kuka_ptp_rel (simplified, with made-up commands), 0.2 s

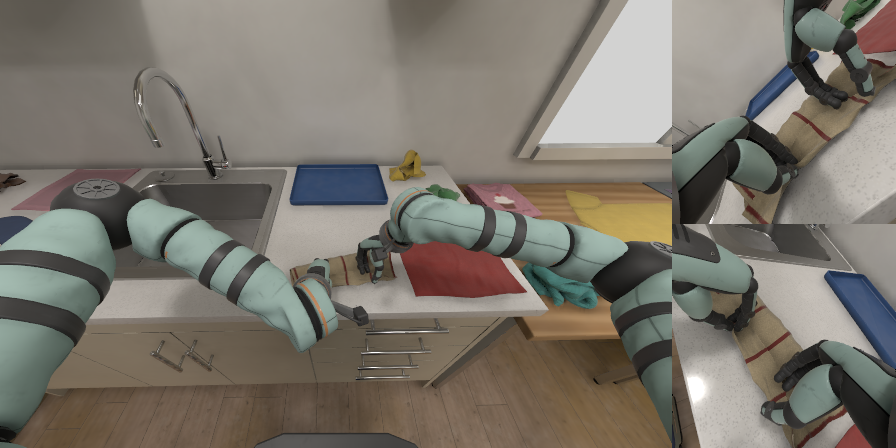R joints 74 53 -61 115 98 -88 76, 445 -75 939, -31 1 -95, 83 48 -27, 25, tips 13 21 104, 18 58 105, 3 57 105. L joints 96 37 -96 130 72 -116 164, 426 24 926, 23 -6 -97, -97 -7 -23, 0, tips 13 -36 102, 17 -46 105, 4 -43 102. Torso joints 234. Base. Head 0 35. Camera 153 -1 1364, 73 0 -68, 0 -100 0

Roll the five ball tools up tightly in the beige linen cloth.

R: PTP_REL {A1 -0.33, A2 0.19, A3 -0.10, A4 0.63, A5 -0.42, A6 0.13, A7 0.34}
R: GRIP(24.4)
